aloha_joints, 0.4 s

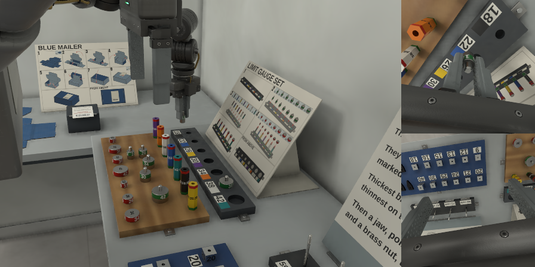R joints 134 27 -89 142 -68 39 -146, 311 -154 386, 0 0 -100, 0 100 0, 110. L joints 95 40 -120 78 -65 10 60, 577 398 96, -1 -1 -100, 93 36 -1, 17. Torso joints 842. Base. Camera 172 -652 540, 37 83 -41, 92 -40 3
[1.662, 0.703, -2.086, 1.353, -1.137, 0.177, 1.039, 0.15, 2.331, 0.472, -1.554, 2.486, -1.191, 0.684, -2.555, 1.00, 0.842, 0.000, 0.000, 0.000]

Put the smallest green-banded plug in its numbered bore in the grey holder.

[1.542, 0.593, -2.158, 0.950, -1.047, 0.319, 0.870, 0.00, 2.332, 0.474, -1.552, 2.488, -1.189, 0.686, -2.554, 1.00, 0.842, 0.000, 0.000, 0.000]
